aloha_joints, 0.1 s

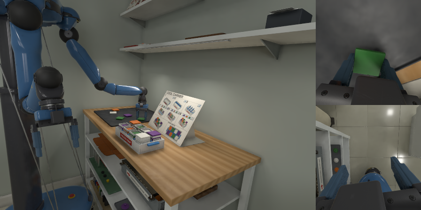R joints 50 -6 128 0 -104 0, 309 -488 966, 20 -24 -95, -76 -65 0, 94. L joints 17 26 61 0 -87 58, 566 367 819, 0 0 -100, 97 -25 0, 57. Torso joints 739. Base. Camera 563 -1026 1232, 9 97 -20, 99 -8 6
[0.301, 0.460, 1.063, -0.002, -1.524, 1.016, 0.61, 0.870, -0.105, 2.243, -0.003, -1.823, -0.002, 1.00, 0.739, 0.000, 0.000, 0.000]

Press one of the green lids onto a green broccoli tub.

[0.301, 0.455, 1.100, -0.002, -1.556, 1.016, 0.51, 0.871, -0.105, 2.243, -0.002, -1.823, -0.003, 1.00, 0.739, 0.000, 0.000, 0.000]
